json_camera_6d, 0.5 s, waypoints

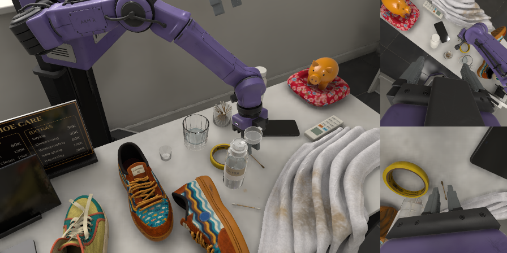R 185 62 906, 15 83 53, 84 -39 38, 22. L 109 -347 861, 34 87 35, -57 49 -66, 94. Camera 721, 0 -71 -71
{"right": {"position": [0.185, 0.062, 0.906], "rotation": [-0.522, -0.393, 0.757, 0.841, -0.389, 0.377], "gripper": 0.022}, "left": {"position": [0.109, -0.347, 0.861], "rotation": [0.749, -0.027, -0.663, -0.566, 0.494, -0.660], "gripper": 0.094}}

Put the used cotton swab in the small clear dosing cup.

{"right": {"position": [0.186, 0.083, 0.922], "rotation": [-0.529, -0.385, 0.756, 0.836, -0.391, 0.385], "gripper": 0.016}, "left": {"position": [0.108, -0.347, 0.861], "rotation": [0.748, -0.027, -0.663, -0.566, 0.494, -0.660], "gripper": 0.094}}
